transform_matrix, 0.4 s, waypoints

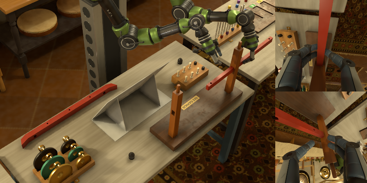R 572 158 302, 31 48 -82, -73 68 13, 34, tips 0 -26 145, 12 25 146, -12 25 146. L 623 317 227, -5 -14 -99, 100 -4 -5, 12, tips 0 15 144, 12 -14 146, -12 -14 146. Base. Camera 1314 -1160 1587, -49 49 -72, 70 71 1
right matrix: -0.616 -0.726 0.306 0.572 -0.558 0.677 0.480 0.158 -0.556 0.125 -0.822 0.302; gripper: 0.034; thumb: 0.000 -0.026 0.145; index: 0.012 0.025 0.146; middle: -0.012 0.025 0.146
left matrix: 0.032 0.998 -0.051 0.623 0.990 -0.039 -0.136 0.317 -0.138 -0.046 -0.989 0.227; gripper: 0.012; thumb: 0.000 0.015 0.144; index: 0.012 -0.014 0.146; middle: -0.012 -0.014 0.146
base: 0.000 0.000 0.000

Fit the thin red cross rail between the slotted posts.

right matrix: -0.240 -0.970 0.038 0.610 -0.928 0.241 0.284 0.171 -0.285 0.033 -0.958 0.301; gripper: 0.035
left matrix: 0.035 0.998 -0.048 0.623 0.989 -0.041 -0.139 0.317 -0.141 -0.043 -0.989 0.228; gripper: 0.000; thumb: 0.000 -0.006 0.135; index: 0.012 0.005 0.138; middle: -0.012 0.006 0.136
